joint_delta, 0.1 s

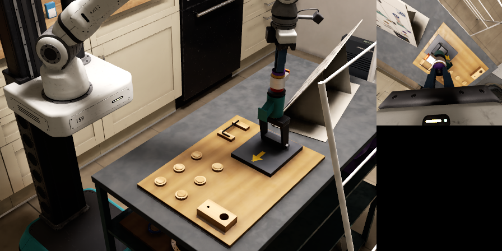R joints -29 44 58 0 78 164, 646 330 317, -1 -1 -100, 71 -71 0, 17. Torso joints 568. Base. Camera 1266 -724 969, -55 60 -58, 74 67 -2

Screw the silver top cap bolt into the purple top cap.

R500501497504503396507
